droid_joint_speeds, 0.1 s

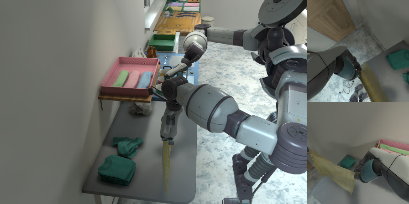R joints 93 44 -82 133 50 -65 93, 537 63 1135, -8 46 -88, 98 18 1, 0, tips 22 49 154, 31 65 156, 6 60 154. L joints 110 80 -92 120 87 -97 130, 532 415 1133, 1 -50 -87, 1 -87 50, 0, tips 21 -51 153, 30 -67 155, 6 -62 154. Torso joints 536. Base. Camera 456 1285 1892, 13 -82 -56, -99 -15 -1

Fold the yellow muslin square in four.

[0.00, 0.00, 0.00, 0.00, 0.00, 0.00, 0.00, 1.00, 0.000, 0.000, 0.000, 0.000, 0.000, 0.000, 0.000, 0.000, 0.000, 0.00, 0.00, 0.00, 0.00, 0.00, 0.00, 0.00, 1.00, 0.000, 0.000, 0.000, 0.000, 0.000, 0.000, 0.000, 0.000, 0.000, 0.000, 0.000, 0.000, 0.00]
